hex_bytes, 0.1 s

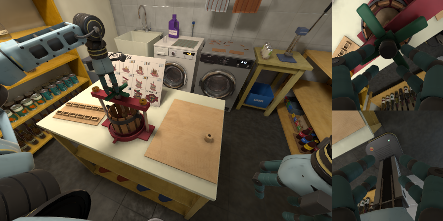R 231 315 64, 0 100 -1, 69 -1 -73, 34, tips 19 -25 131, 19 25 131, -19 25 131, -19 -26 131. L -235 313 456, -1 100 1, 48 1 -88, 37, tips 19 26 131, 19 -27 131, -19 -22 130, -19 22 130. Base. Head 21 44. Camera 1431, 0 70 71, 100 0 0

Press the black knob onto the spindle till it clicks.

800800800800800800B168008008008008008008008008008008008008007FD7C9800800800AD0800800800800800800800800800800800800800800800800800
